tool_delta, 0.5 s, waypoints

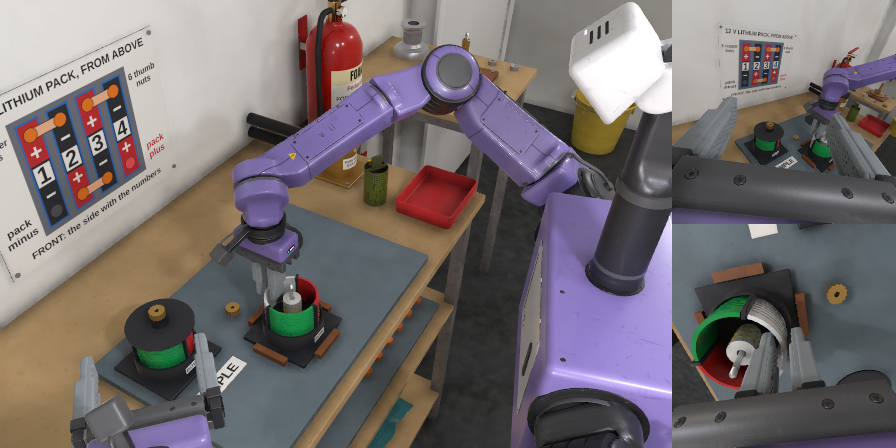R -109 751 760, 0 100 1, -86 0 51, 17. L -180 484 387, -28 7 96, 96 0 28, 94. Base. Camera 849, 0 63 78, 100 0 0

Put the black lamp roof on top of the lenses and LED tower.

R476512461487505528529 L500500499 B500500500
